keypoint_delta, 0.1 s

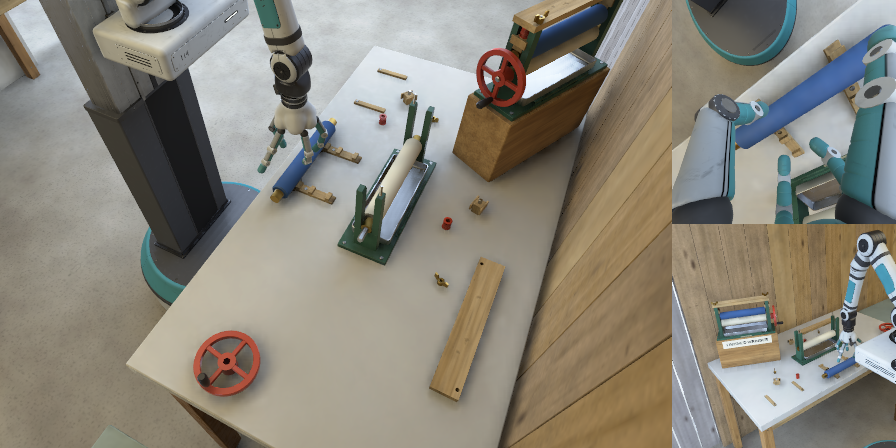R -94 829 848, -1 100 0, 89 1 -45, 69, tips 0 -42 146, 113 -37 129, 25 34 147, -25 34 146, -112 -36 130. Base. Camera 928, 0 80 59, 100 0 0

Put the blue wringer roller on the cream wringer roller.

R501502503496499501504499497t500500500i500500500m500500500r500499500l498499498 B500500500
